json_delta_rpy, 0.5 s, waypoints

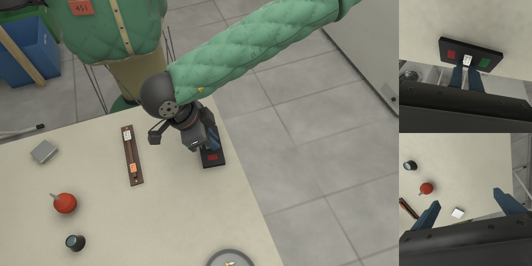R 690 -266 181, 0 0 -100, 0 -100 0, 110. L 607 251 27, 6 43 -90, -100 2 -6, 13. Camera 934 204 609, -53 3 -85, 17 98 -8

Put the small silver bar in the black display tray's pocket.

{"right": {"position": {"x": 0.0, "y": -0.1, "z": 0.0}, "rotation": {"roll": 0.0, "pitch": -0.1, "yaw": 0.0}}, "left": {"position": {"x": 0.0, "y": 0.1, "z": -1.1}, "rotation": {"roll": -2.2, "pitch": 1.0, "yaw": 0.4}, "grip": 0.08}}
